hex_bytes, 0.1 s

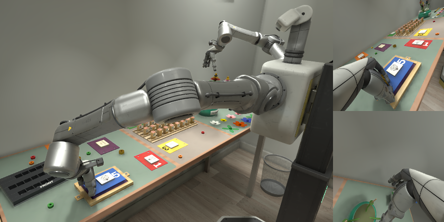R 290 251 1464, 0 100 0, -31 0 95, 104, tips 9 -10 133, 25 112 135, 7 113 135, -11 113 131. L -222 537 618, 23 97 6, 28 0 -96, 1, tips 18 -38 123, 19 -64 124, 7 -47 74, -11 -44 65. Base. Camera 569, 2 36 93, 100 -5 0

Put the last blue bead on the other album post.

8008008008008008000008008008008008008008008008008008008007FF807804800800800FFF8008218088027E480A800800800800800800800800800
